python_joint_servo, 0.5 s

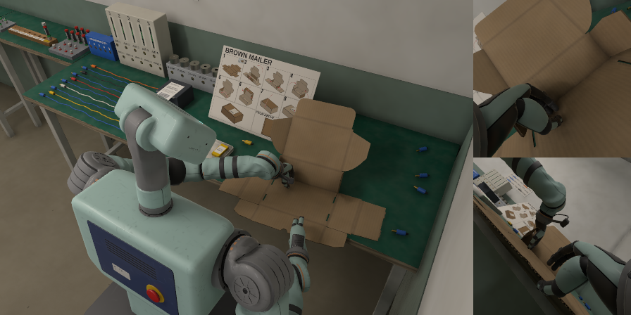R joints -18 16 -15 124 25 -15 -9, 395 -165 20, 67 23 -70, 66 23 71, 31, tips 13 17 104, 18 61 105, 4 61 105. L joints 57 11 -52 77 39 -89 102, 559 -52 13, 4 -19 -98, -99 -12 -2, 10, tips 13 -32 102, 18 -53 104, 4 -56 102. Torso joints 236. Base. Camera -280 -434 1037, 59 42 -70, 54 -84 -5
right.servo_j([-0.315, 0.286, -0.260, 2.167, 0.445, -0.261, -0.154])
right.gripper.move(0.031)
right.move_thumb(0.013, 0.017, 0.104)
right.move_index(0.018, 0.061, 0.105)
right.move_middle(0.004, 0.061, 0.105)
left.servo_j([0.999, 0.188, -0.906, 1.350, 0.679, -1.558, 1.779])
left.gripper.move(0.010)
left.move_thumb(0.013, -0.032, 0.102)
left.move_index(0.018, -0.053, 0.104)
left.move_middle(0.004, -0.056, 0.102)
torso.move(0.236)
base.move(0.000, 0.000, 0.000)

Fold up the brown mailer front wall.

right.servo_j([-0.262, 0.251, -0.218, 2.248, 0.471, -0.418, -0.091])
right.gripper.move(0.021)
right.move_thumb(0.012, 0.019, 0.105)
left.servo_j([0.993, 0.184, -0.912, 1.330, 0.678, -1.538, 1.775])
left.gripper.move(0.019)
left.move_thumb(0.013, -0.024, 0.104)
left.move_index(0.018, -0.055, 0.105)
left.move_middle(0.003, -0.056, 0.104)
